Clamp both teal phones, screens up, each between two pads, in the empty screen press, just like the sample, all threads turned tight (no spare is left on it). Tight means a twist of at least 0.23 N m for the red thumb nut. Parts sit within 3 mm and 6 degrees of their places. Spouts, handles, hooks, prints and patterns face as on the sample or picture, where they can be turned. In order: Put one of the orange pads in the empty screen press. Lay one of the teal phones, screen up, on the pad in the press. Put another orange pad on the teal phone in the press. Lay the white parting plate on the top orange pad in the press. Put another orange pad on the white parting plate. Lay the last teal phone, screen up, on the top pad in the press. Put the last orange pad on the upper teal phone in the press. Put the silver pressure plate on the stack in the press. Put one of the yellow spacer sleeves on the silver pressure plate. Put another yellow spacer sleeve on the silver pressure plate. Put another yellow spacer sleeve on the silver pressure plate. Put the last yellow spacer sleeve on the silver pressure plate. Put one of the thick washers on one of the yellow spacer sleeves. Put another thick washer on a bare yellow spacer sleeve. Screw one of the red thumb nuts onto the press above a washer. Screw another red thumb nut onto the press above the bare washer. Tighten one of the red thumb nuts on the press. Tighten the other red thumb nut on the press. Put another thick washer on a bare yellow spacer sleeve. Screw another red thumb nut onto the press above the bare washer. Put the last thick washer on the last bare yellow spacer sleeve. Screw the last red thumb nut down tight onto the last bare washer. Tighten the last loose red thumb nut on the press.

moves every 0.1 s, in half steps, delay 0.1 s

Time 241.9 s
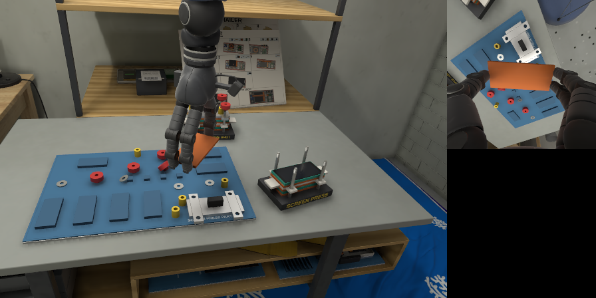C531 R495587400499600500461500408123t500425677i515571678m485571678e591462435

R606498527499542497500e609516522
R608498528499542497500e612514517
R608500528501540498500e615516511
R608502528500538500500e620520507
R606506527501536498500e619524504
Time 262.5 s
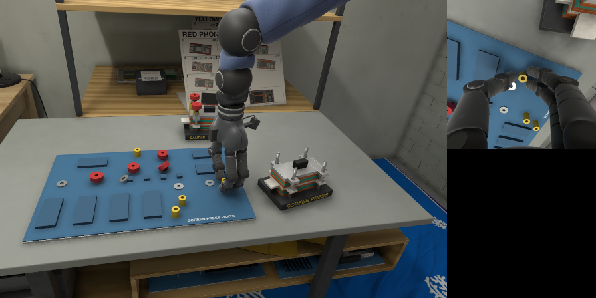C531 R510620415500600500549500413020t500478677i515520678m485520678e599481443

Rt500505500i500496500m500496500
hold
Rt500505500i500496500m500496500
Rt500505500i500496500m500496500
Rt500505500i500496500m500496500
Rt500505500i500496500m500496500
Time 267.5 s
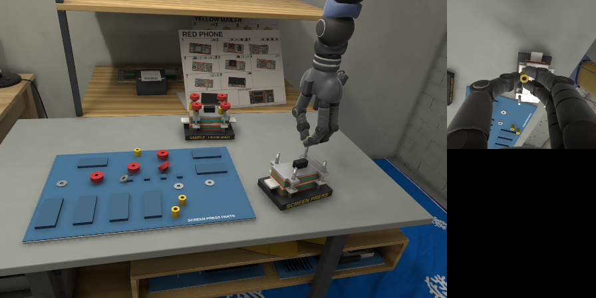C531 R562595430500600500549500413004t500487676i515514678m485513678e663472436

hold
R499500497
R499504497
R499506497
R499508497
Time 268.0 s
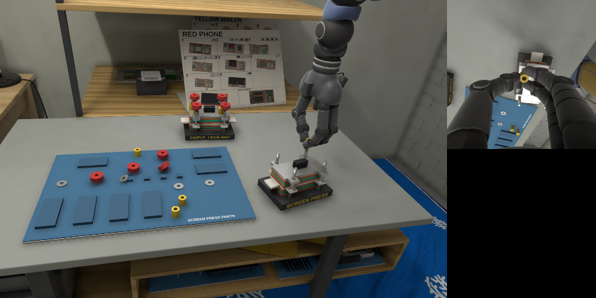C531 R562596430500600500549500413004t500487676i515514678m485513678e663473436

R499508497
R499508497
R499508497e502504501
R502508497
R499506497
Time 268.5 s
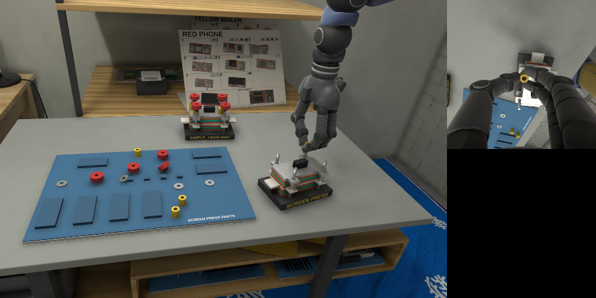C531 R562599430500600500549500413004t500487676i515514678m485513678e662474436

R499508497
R499510497
R499508497
R499508497
R499508497
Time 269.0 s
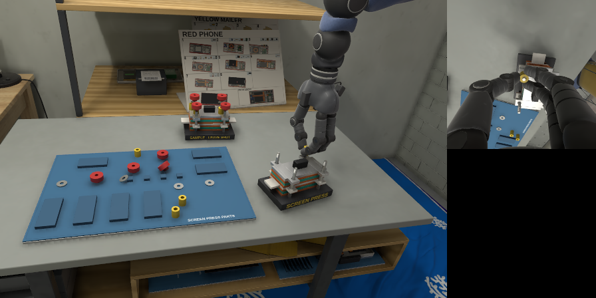C531 R562602430500600500549500413004t500487676i515514678m485513678e662475437

R499508497
R501506498
R501504498
hold
hold
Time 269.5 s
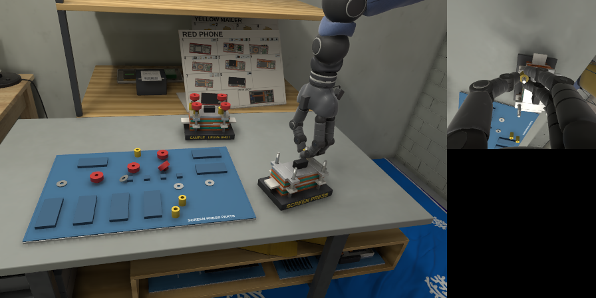C531 R562604430500600500549500413003t500487676i515513678m485513677e661477438

R499498497t500505498i500495498m500496499
R500496496t500502499i500498499m500499499
Rt500499500i500501500m500501500
R499494497t500498500i500502500m500502500
R499486497t500497500i500503500m500503500
R499474497t500496500i500504500m500505500
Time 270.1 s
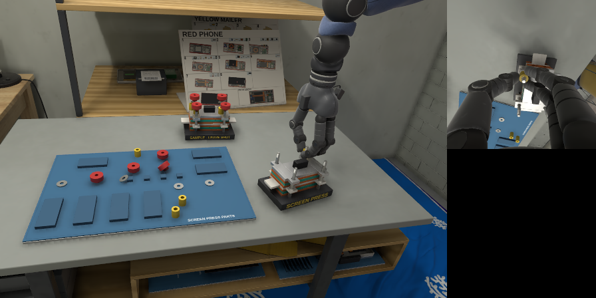C531 R562603430500600500549500413008t500485676i515515678m485515678e661476438

R496448495t500494500i500506500m500506500e509476489
R485426489i500504500m500504500e501462487
R457428474e469458494
R430448457e434460504
R412472449e409468511
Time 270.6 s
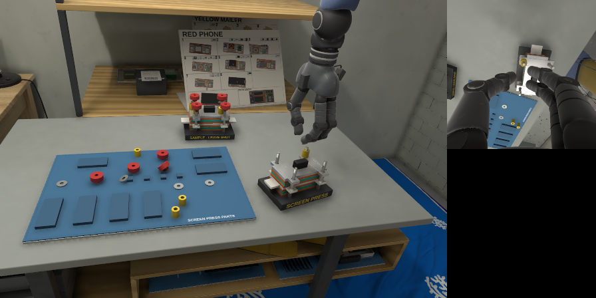C531 R556589427500600500549501413019t500479677i515521678m485520678e660469435

R405488445e396478513
R403498444e395484512
R406498443e395488508
R406498443e397492504
R406502443e396496502
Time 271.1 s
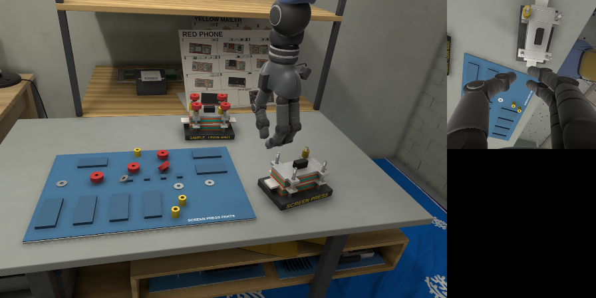C531 R532587414501600501549500413020t500478677i515521678m485520678e631461438

R406510443e391504499
R407516446e394512498
R409528445e395520496
R412536449e398524494
R416548449e398534494
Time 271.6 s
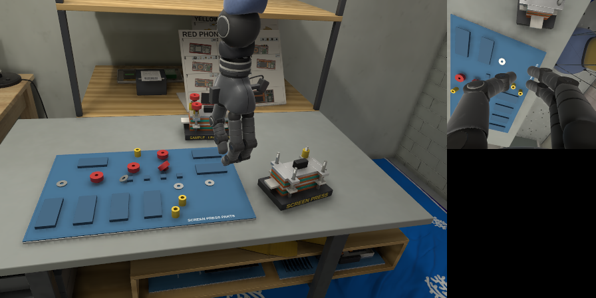C531 R507592400501600500549500413020t500478677i515521678m485520678e601461437

R421556453e403542494
R428558457e412548494
R436558462e422548493
R449548469e438542493
R461538476e454532493
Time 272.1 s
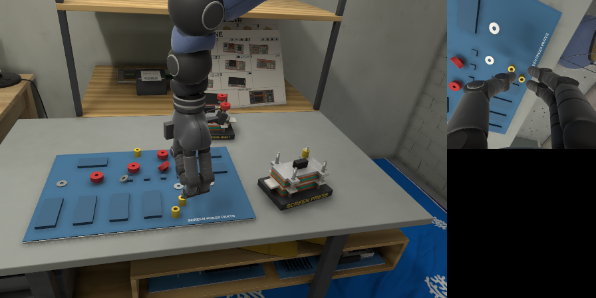C531 R488607389501600500549500413020t500478677i515521678m485520678e574470434

R474524481e471522495
R485512489
R492504493
hold
hold
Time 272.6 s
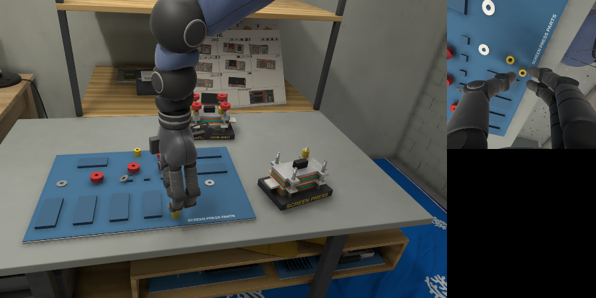C531 R483612386500600500549500413020t500478677i515521678m485520678e566475432

hold
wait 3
R499510497
R499522497
R499530497
R499528497
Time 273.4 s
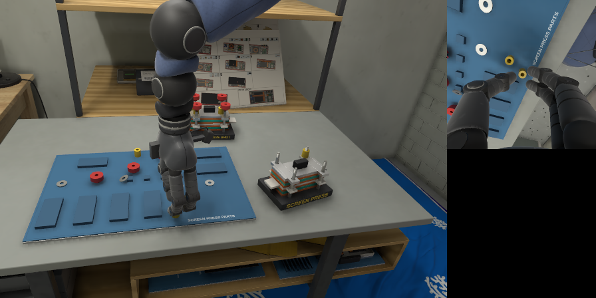C531 R483616386500600500549500413020t500478677i515521678m485520678e565477432

R499524497
R499516497
hold
hold
hold
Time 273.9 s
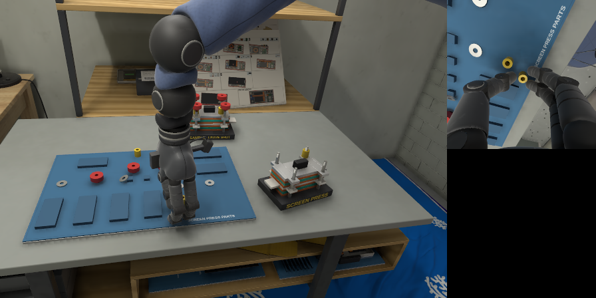C531 R482621386500600500549500413020t500478677i515521678m485520678e564481433

Rt500505500i500496500m500496500
hold
Rt500505500i500496500
Rt500505500i500496500m500496500
Rt500505500i500496500
Rt500505500i500496500m500496500
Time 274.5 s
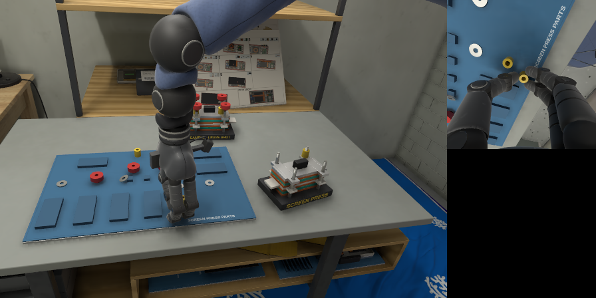C531 R482621386500600500549500413009t500484677i515516678m485516678e564481433

Rt500501500i500501500m500501500
Rt500503498i500498499m500498499
Rt500507497i500495498m500495498
Rt500508496i500493497m500493497
hold
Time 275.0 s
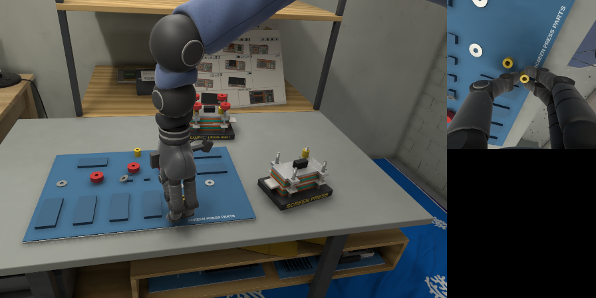C531 R482621386500600500549500413006t500487676i515515678m485515678e564481433

Rt500507497m500493498
Rt500505498i500495498m500496499
Rt500504499i500496499m500497500
hold
R501496498m500497499
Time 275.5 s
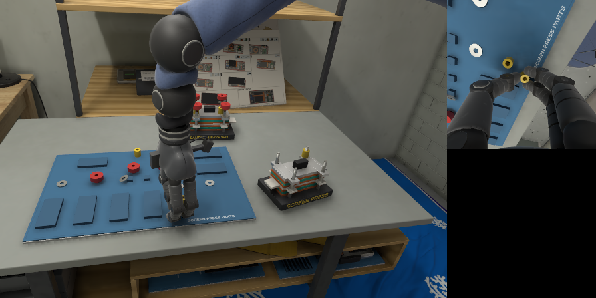C531 R482621386500600500549500413004t500488676i515514677m485513677e564481433

R501490498t500505498i500495499
R499472497
R499452497e512468495
R500428496e518450492
R502406497500498500500e526438490
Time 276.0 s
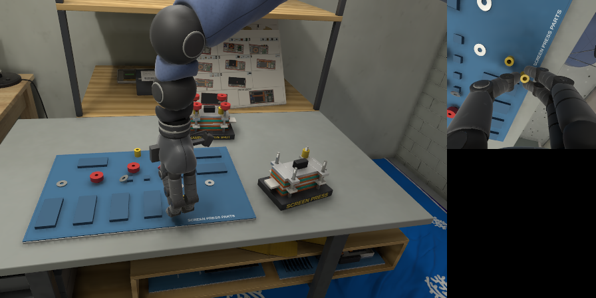C531 R482616386500600500549500413004t500488676i515514678m485513678e565477432

R512392500500492500500
R525394505498484499500t500507497i500494497m500496498
R549408511499476497500i500493497m500495498
R573428518501470498500t500508497e586450507
R590452523500466500500e601464513
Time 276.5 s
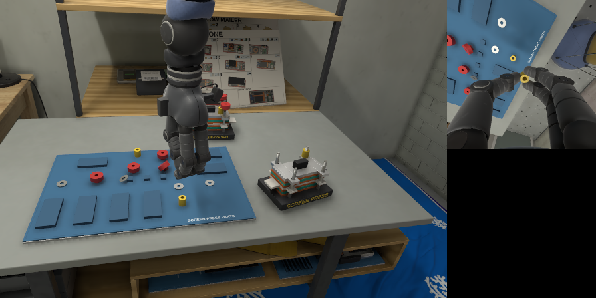C531 R488591387500600500558500418003t500488676i515514678m485513677e578461431

R602476527498464499500e608480516
R608492528499462497500
R608498528501462498500
R607500525501462498500e609504515
R606504527501464498500e609506510
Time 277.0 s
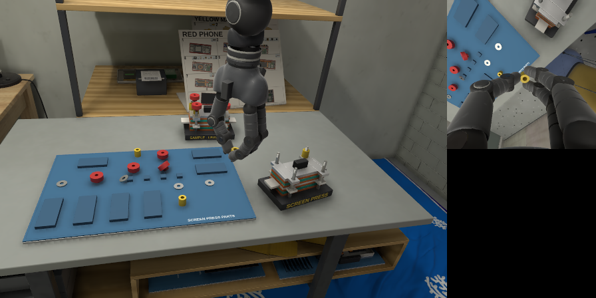C531 R514584395499600500581501441003t500488676i515514678m485513677e606455434

R603506525501466498500e608512508
R597508524501470498500e605520506
R585508520499476497500e593520501
R569508516499484497500
R549506511501490498500
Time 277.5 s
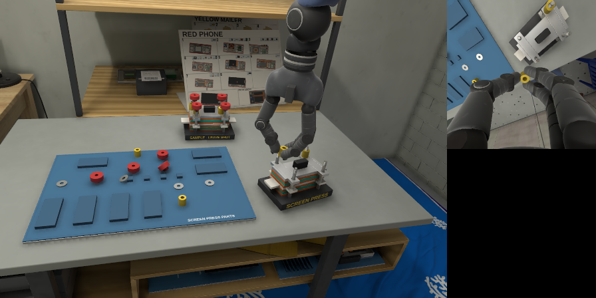C531 R541587402499600500594501467003t500488676i515514678m485513677e634458436

R528502507501494498500t500505498i500495498m500497499
R515500502501496498500
R507498499
hold
hold
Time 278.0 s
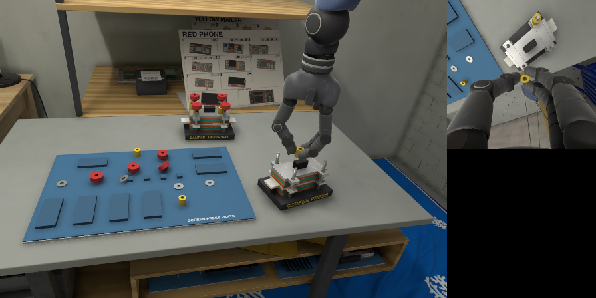C531 R548588404500600500596500473003t500488676i515514678m485513677e643460436

R499498497
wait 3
R499506497
R499518497
R501526498
R501528498
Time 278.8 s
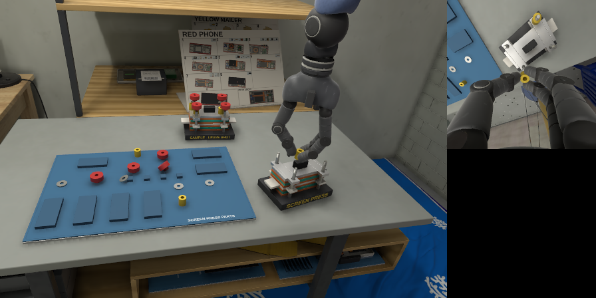C531 R548590404500600500596500473003t500488676i515514678m485513677e642461436

R499524497
R499516497e497510505
hold
hold
hold
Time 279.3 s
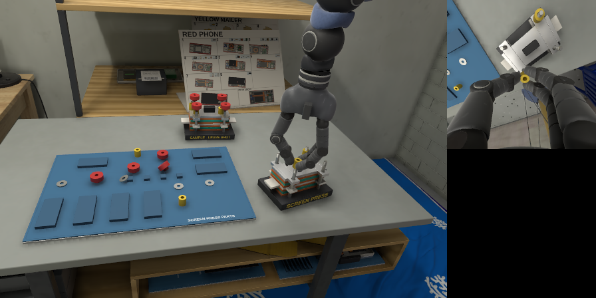C531 R549595404500600500596500472003t500488676i515514678m485513677e640464438

hold
R499498497
R499502497
R499506497
R499508497
R499508497
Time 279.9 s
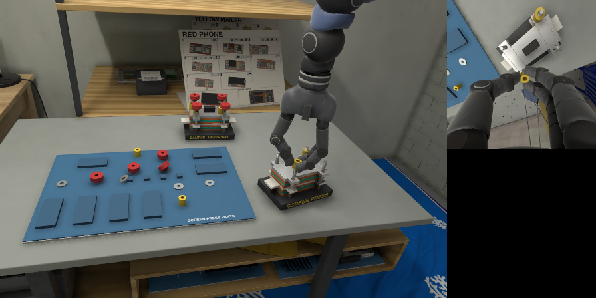C531 R549596404500600500596500472003t500488676i515514678m485513677e640464438

R500508496
R500508496
R499508497
R499508497
R499508497
